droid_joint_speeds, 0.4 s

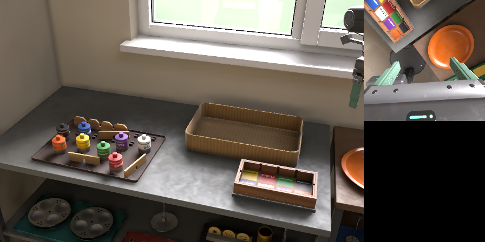R joints 32 22 85 0 74 -32, 402 -291 325, 0 0 -100, 0 -100 0, 110. Torso joints 479. Base. Camera 22 789 858, 61 -60 -51, -70 -72 0

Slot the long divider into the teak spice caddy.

[0.00, 0.00, 0.00, 0.00, 0.00, 0.00, 0.00, 0.000, 0.036, 0.088, -0.101]
